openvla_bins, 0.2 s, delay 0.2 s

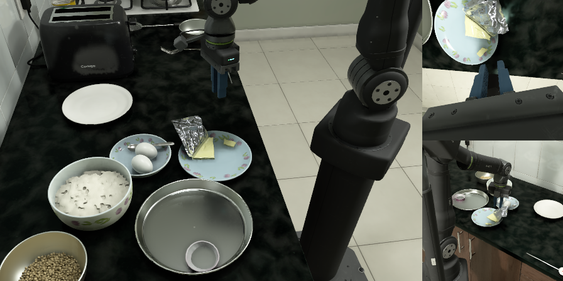R 19 -125 993, 0 80 60, -44 -54 72, 20. Camera 714, 1 -75 -66

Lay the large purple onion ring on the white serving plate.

124 156 102 125 144 142 46
